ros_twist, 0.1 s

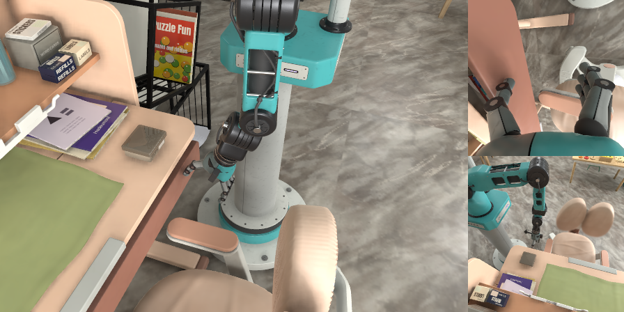R 386 -42 15, 0 -41 -91, 0 91 -41, 96, tips 0 -56 122, 19 54 123, 0 54 123, -19 54 123. Camera 1006 233 782, -68 -22 -70, -32 95 2

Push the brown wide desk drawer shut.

twist: {linear: {x: 0.001, y: -0.007, z: -0.008}, angular: {x: 0.00, y: 0.00, z: 0.00}}
gripper: {position: 0.105}
thumb: {thumb_x: 0.000, thumb_y: 0.000, thumb_z: 0.000}
index: {index_x: 0.000, index_y: 0.000, index_z: 0.000}
middle: {middle_x: 0.000, middle_y: 0.000, middle_z: 0.000}
ring: {ring_x: 0.000, ring_y: 0.000, ring_z: 0.000}
